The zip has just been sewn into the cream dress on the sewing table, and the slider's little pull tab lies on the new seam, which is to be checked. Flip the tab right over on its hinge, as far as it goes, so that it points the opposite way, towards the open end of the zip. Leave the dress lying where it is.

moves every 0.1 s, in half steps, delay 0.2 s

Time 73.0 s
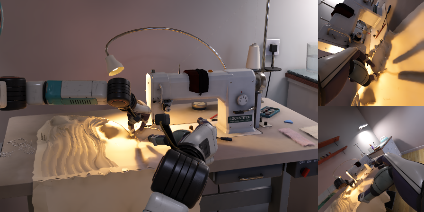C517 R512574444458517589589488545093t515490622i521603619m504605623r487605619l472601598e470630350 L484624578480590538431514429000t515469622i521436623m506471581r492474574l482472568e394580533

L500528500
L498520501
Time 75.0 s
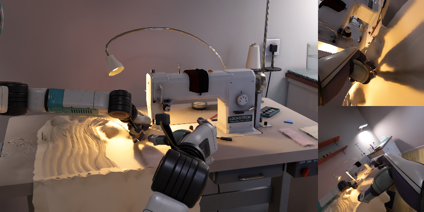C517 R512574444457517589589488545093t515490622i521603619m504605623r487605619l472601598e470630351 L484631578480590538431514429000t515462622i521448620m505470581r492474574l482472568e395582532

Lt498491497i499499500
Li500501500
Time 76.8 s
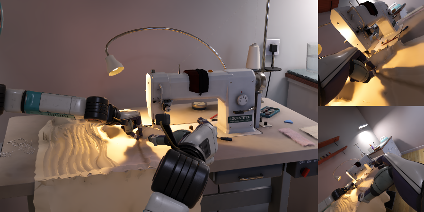C517 R512574444458517589589488545093t515490622i521603619m504605623r487605619l472601598e470630350 L484628579535589528453543423000t516458621i522444621m505470581r492474574l482472568e375582533

R498500501 L493500504492496462500t499492497i499504499
L493500504493496461500t498492497i499505498
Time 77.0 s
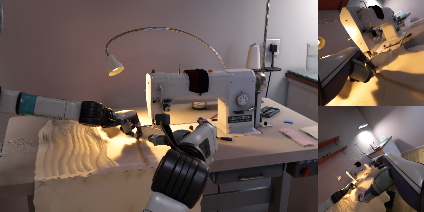C517 R512574444458517589589488545093t515490622i521603619m504605623r487605619l472601598e470630350 L484628579547584526461546421000t517457621i521444621m505470581r492474574l482472568e372583532

L493500504494496465500
L497500503496498480500t497491497i500505498
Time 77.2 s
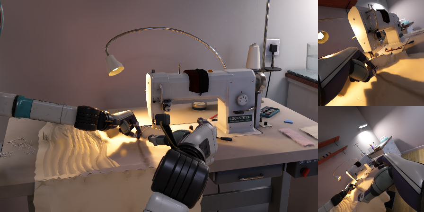C517 R512574444458517589589488545093t515490622i521603619m504605623r487605619l472601598e470630350 L484628579558577525469549419000t516457621i521445621m505470581r492474574l482472568e370585532

L498498501498500491500
L500498500
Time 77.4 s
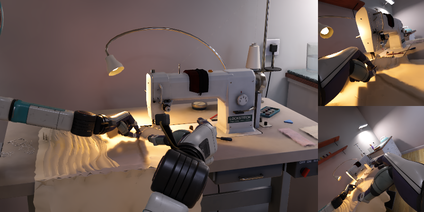C517 R512574444458517589589488545093t515490622i521603619m504605623r487605619l472601598e470630350 L484628580565573524473550418000t516457621i520445621m505470581r492474574l482472568e368586531

hold
hold
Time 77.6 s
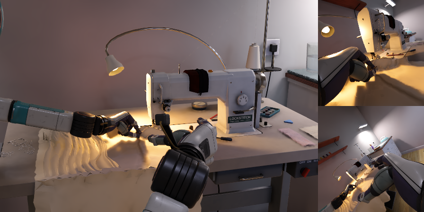C517 R512574444458517589589488545093t515490622i521603619m504605623r487605619l472601598e470630350 L484628580566572523474550418000t516457622i521445621m505470581r492474574l482472568e368587531

hold
hold
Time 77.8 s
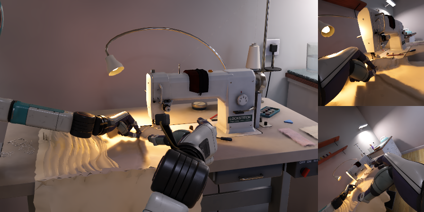C517 R512574444458517589589488545093t515490622i521603619m504605623r487605619l472601598e470630350 L484628580565572523474550418000t516457622i521445621m505470581r492474574l482472568e368587531

R499498498
L500500500
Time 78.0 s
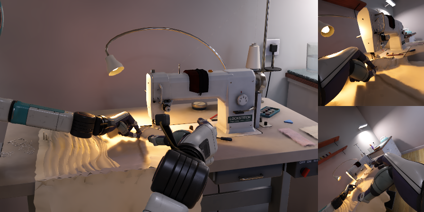C517 R512574444458517589589487544093t515490622i521603619m504605623r487605619l472601598e470630350 L484628579566572523474551418000t516457622i521445621m505470581r492474574l482472568e368587531

L498500501
hold
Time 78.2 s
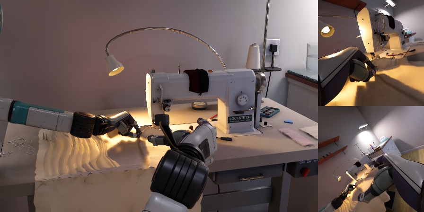C517 R512574444458517589589488545093t515490622i521603619m504605623r487605619l472601598e470630350 L484628580565572523474550418000t516457622i521445621m505470581r492474574l482472568e368587531

hold
hold
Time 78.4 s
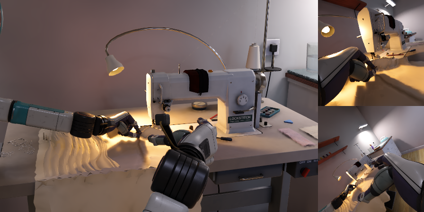C517 R512574444458517589589488545093t515490622i521603619m504605623r487605619l472601598e470630350 L484628580565572523474550418000t516457622i521445621m505470581r492474574l482472568e368587531

hold
L502498499
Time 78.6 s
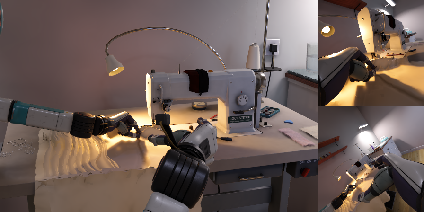C517 R512574444457517589589488545093t515490622i521603619m504605623r487605619l472601598e470630350 L484628580565572523474550418000t516457622i521445621m505470581r492474574l482472568e368587531

hold
Lt499500500i500498501
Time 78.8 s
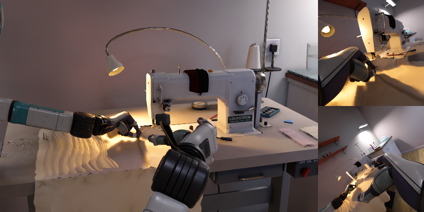C517 R512574444458517589589488545093t515490622i521603619m504605623r487605619l472601598e470630350 L484628580565572523474550418000t516457622i521445621m505470581r492474574l482472568e368587531

R500500500
Li499498501
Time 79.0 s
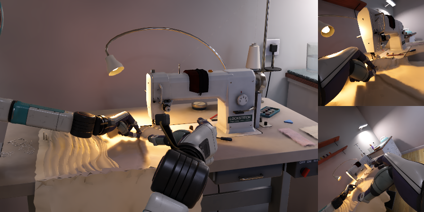C517 R512574444458517589589488545093t515490622i521603619m504605623r487605619l472601598e470630350 L484628580565572523474550418000t516457622i521444621m505470581r492474574l482472568e368587531

Lt497498499i499498500
Li499498501
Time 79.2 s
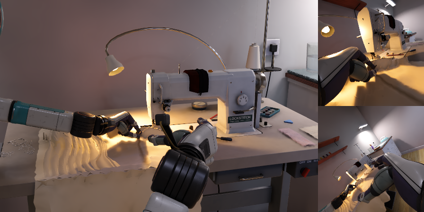C517 R512574444458517589589488545093t515490622i521603619m504605623r487605619l472601598e470630350 L484628580565572523474550418000t516459622i521443622m505470582r492474574l482472568e368587531

Lt498498499i500498500
Li500498501
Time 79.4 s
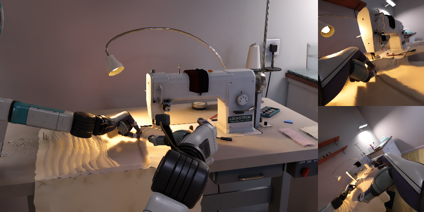C517 R512574444458517589589488545093t515490622i521603619m504605623r487605619l472601598e470630350 L484628580565572523474551418000t516459622i520441622m505470581r492474574l482472568e368587531

Lt499498500i500498501
Li500498501
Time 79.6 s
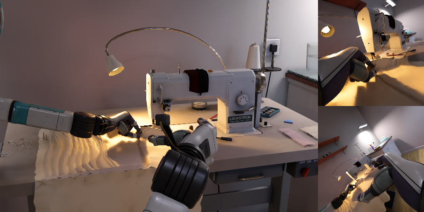C517 R512574444458517589589488545093t515490622i521603619m504605623r487605619l472601598e470630350 L484628580565572523474550418000t516459622i520440622m505471581r492474574l482472568e368587531

Li500498501
Li500498501
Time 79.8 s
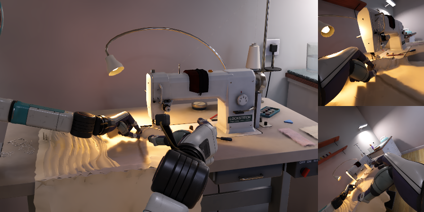C517 R512574444458517589589488545093t515490622i521603619m504605623r487605619l472601598e470630350 L484628580565572523474550418000t517459623i520439622m505471582r492474574l482472568e368587531

Lt499497499i500498501
R500498500 L500500500i500498501
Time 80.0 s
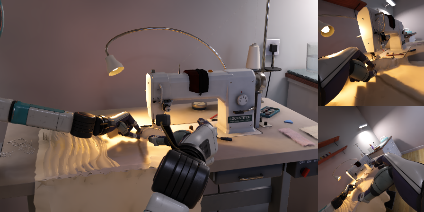C517 R512574444457517589589488545093t515490622i521603619m504605623r487605619l472601598e470630350 L483628580565572523474550418000t517459623i520438623m505471582r492474574l482472568e368587531

R502498499 L502500499i500498501
L502498499i500498501
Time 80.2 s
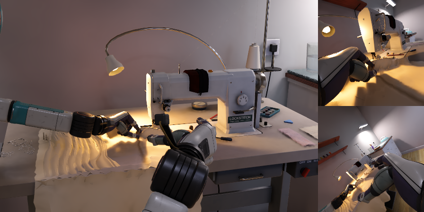C517 R512574444458517589589488545093t515490622i521603619m504605623r487605619l472601598e470630350 L483628580565572523474550418000t517459623i520437623m505471582r492474574l482472568e368587531

Li500498501
Li500498500
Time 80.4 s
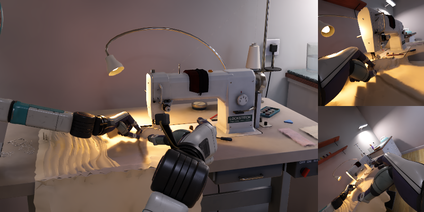C517 R512574444458517589589488545093t515490622i521603619m504605623r487605619l472601598e470630350 L484628580566572523474551418000t517459623i520435623m505471582r492474574l482472568e368587531

R499500498 Li500498500
R497500500 Li500498500
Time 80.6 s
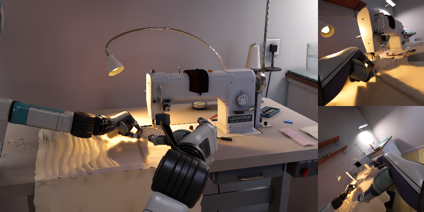C517 R512574444458517589589488544093t515490622i521603619m504605623r487605619l472601598e470630350 L484628580565572523474550418000t517459623i520434623m505471582r492474574l482472568e368587531

L498496501i500498500
L503488500i500498500
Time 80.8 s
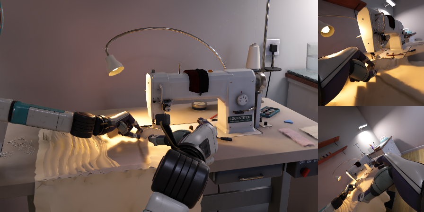C517 R512574444458517589589488545093t515490622i521603619m504605623r487605619l472601598e470630350 L484628580565572523474550418000t517459623i520433623m505471582r492474574l482472568e368587531

L506482500503500503500i500498500
L504482502503502510500i500498500
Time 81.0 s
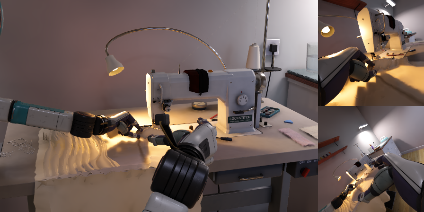C517 R512574444458517589589488545093t515490622i521603619m504605623r487605619l472601598e470630350 L484627580566572523474550418000t517459622i520432623m505471582r492474574l482472568e368586531

L501486507506504516500i500498500
L498488510507504518500i501498500
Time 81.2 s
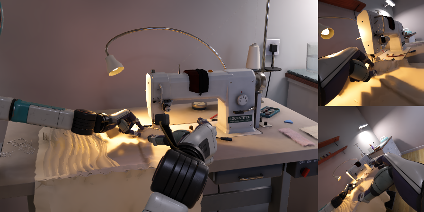C517 R512574444458517589589488545093t515490622i521603619m504605623r487605619l472601598e470630350 L485625580563574524472551419000t517459622i520431623m505471582r492474574l482472568e369585531

L495492510507506518500i501498500
L492494509507506518500i501498500
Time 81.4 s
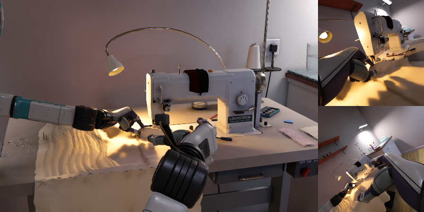C517 R512574444458517589589488545093t515490622i521603619m504605623r487605619l472601598e470630350 L484624581558577525467551420000t517459622i520429623m505471582r492474574l482472568e369584532

R500498500 L492496509505504519500i500498500
L492498509505504519500i500498500
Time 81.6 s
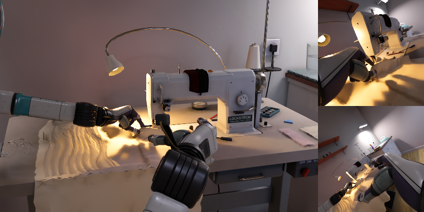C517 R512574444458517589589488545093t515490622i521603619m504605623r487605619l472601598e470630350 L484624582554580526462550423000t517459622i521428623m505471582r492474574l482472568e370582532

R500500500 L495498510507506518500i500498500
R500500500 L496492508507506518500i500498500
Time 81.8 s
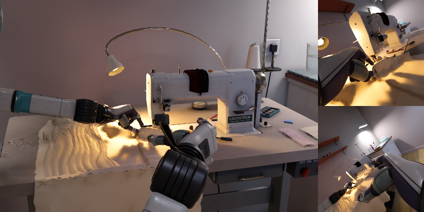C517 R512574444458517589589488544093t515490622i521603619m504605623r487605619l472601598e470630350 L483624583548583527457549424000t517459622i521427623m505471582r492474574l482472568e370581533

L498474501507504518500i500498500
L497456490505504519500i500498500
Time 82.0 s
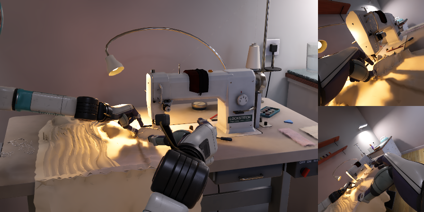C517 R512574444458517589589488545093t515490622i521603619m504605623r487605619l472601598e470630350 L482623584543586528452548427000t517459622i521426623m505471582r492474574l482472568e371579533

L493438480505504519500
L484428469507504518500
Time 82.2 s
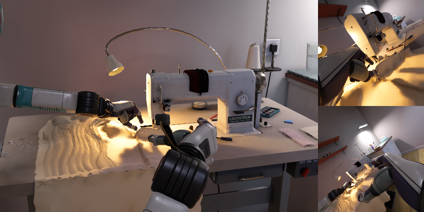C517 R512574444458517589589488545093t515490622i521603619m504605623r487605619l472601598e470630350 L482619584537588529447546429000t517459622i521425623m505471582r492474574l482472568e371577534

L481430461507506518500
L480440464505506519500
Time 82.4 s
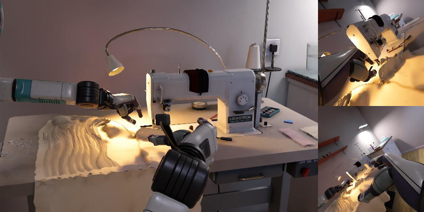C517 R512574444458517589589488545093t515490622i521603619m504605623r487605619l472601598e470630350 L480611580532589531443544431000t517459622i521424623m505471582r492474574l482472568e369574534

L484456472504504515500
L493478485502502509500
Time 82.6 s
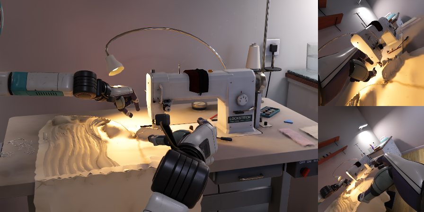C517 R512574444458517589589488545093t515490622i521603619m504605623r487605619l472601598e470630350 L478605577526591533439542433000t517459622i521424623m505471582r492474574l482472568e367571534

hold
L500500500
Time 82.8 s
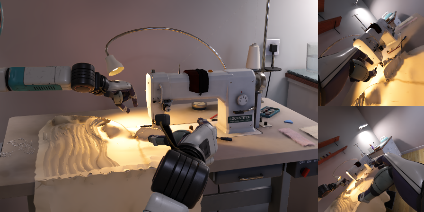C517 R512574444458517589589488545093t515490622i521603619m504605623r487605619l472601598e470630350 L476602575523591534437541434000t517459622i521424623m505471582r492474574l482472568e367570534

hold
hold
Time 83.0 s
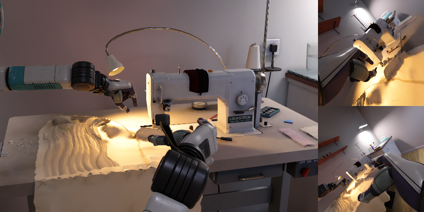C517 R512574444458517589589488545093t515490622i521603619m504605623r487605619l472601598e470630350 L477602575523591533437540434000t517459622i521424623m505471582r492474574l482472568e367570534

hold
hold
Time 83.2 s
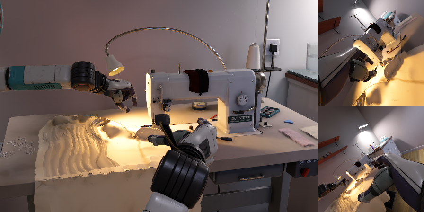C517 R512574444458517589589488545093t515490622i521603619m504605623r487605619l472601598e470630350 L477602575523591533437540434000t517459622i521424623m505471582r492474574l482472568e367570534

R497498500
hold
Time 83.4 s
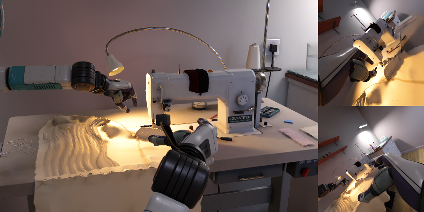C517 R512574444457517589589488545093t515490622i521603619m504605623r487605619l472601598e470630350 L476602575523591533437540434000t517459622i521424623m505471582r492474574l482472568e367570534

hold
L502498499
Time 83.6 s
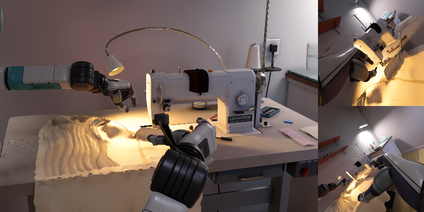C517 R512574444457517589589488545093t515490622i521603619m504605623r487605619l472601598e470630350 L476602575523591533437540434000t517459622i521424623m505471582r492474574l482472568e367570534

hold
hold
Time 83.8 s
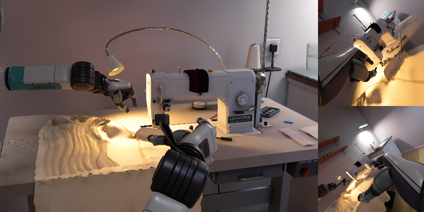C517 R512574444458517589589488545093t515490622i521603619m504605623r487605619l472601598e470630350 L476602575523591533437540434000t517459622i521424623m505471582r492474574l482472568e367570534

hold
hold
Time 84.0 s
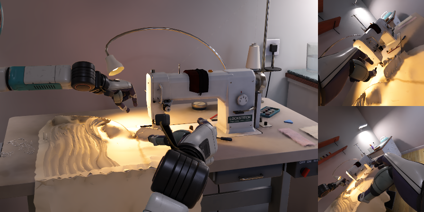C517 R512574444458517589589488544093t515490622i521603619m504605623r487605619l472601598e470630350 L477602575523591533436540434000t517459622i521424623m505471582r492474574l482472568e367570534

hold
hold
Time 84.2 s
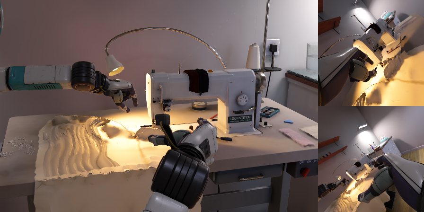C517 R512574444458517589589488544093t515490622i521603619m504605623r487605619l472601598e470630350 L477602575523591533436540434000t517459622i521424623m505471582r492474574l482472568e367570534

hold
hold
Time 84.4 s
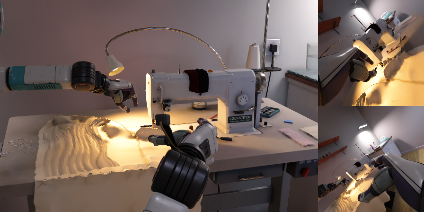C517 R512574444458517589589488544093t515490622i521603619m504605623r487605619l472601598e470630350 L477602575523591533436540434000t517459622i521424623m505471582r492474574l482472568e367570534

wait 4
R497498500
hold
R498500501 L498500501
R500498503 L498500501
hold
hold
R499500498
hold
R500500497 L502498499
done
